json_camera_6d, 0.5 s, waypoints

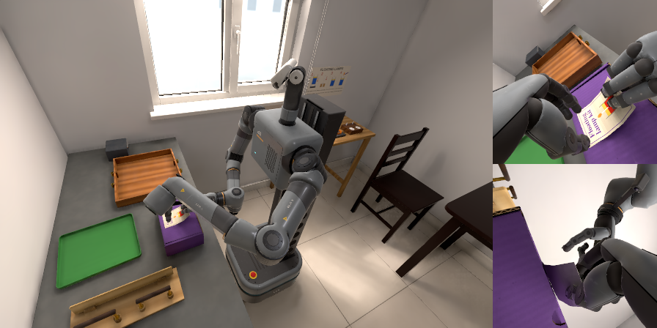R -257 194 936, -91 28 29, -36 -22 -91, 0, tips 17 42 122, 24 57 124, 6 51 124, -14 43 56. L -311 196 872, -9 77 63, 43 60 -67, 35, tips 17 -21 124, 26 -72 125, 6 -73 125, -13 -40 66. Base. Camera 860, 9 -78 -62
{"right": {"position": [-0.257, 0.194, 0.936], "rotation": [0.191, 0.934, -0.301, -0.360, -0.219, -0.907], "gripper": 0.000, "thumb": [0.017, 0.042, 0.122], "index": [0.024, 0.057, 0.124], "middle": [0.006, 0.051, 0.124], "ring": [-0.014, 0.043, 0.056]}, "left": {"position": [-0.311, 0.196, 0.872], "rotation": [0.896, -0.215, 0.388, 0.435, 0.600, -0.671], "gripper": 0.035, "thumb": [0.017, -0.021, 0.124], "index": [0.026, -0.072, 0.125], "middle": [0.006, -0.073, 0.125], "ring": [-0.013, -0.040, 0.066]}, "base": [0.000, 0.000, 0.000]}

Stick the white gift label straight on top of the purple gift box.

{"right": {"position": [-0.257, 0.194, 0.936], "rotation": [0.192, 0.934, -0.301, -0.360, -0.219, -0.907], "gripper": 0.001, "thumb": [0.017, 0.048, 0.120], "index": [0.024, 0.053, 0.123], "middle": [0.006, 0.047, 0.121], "ring": [-0.013, 0.043, 0.057]}, "left": {"position": [-0.319, 0.213, 0.915], "rotation": [0.901, -0.201, 0.384, 0.423, 0.603, -0.676], "gripper": 0.035, "thumb": [0.017, -0.021, 0.124], "index": [0.026, -0.072, 0.125], "middle": [0.006, -0.073, 0.125], "ring": [-0.013, -0.040, 0.066]}, "base": [0.000, 0.000, 0.000]}
